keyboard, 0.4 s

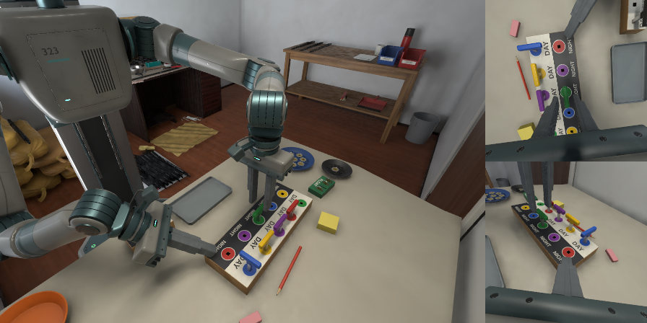R -75 511 333, 77 63 10, 13 0 -99, 0. L 49 455 440, 0 100 0, -79 0 61, 34. Camera 1343, 0 59 80, 100 -1 0

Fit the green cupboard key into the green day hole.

L> f19
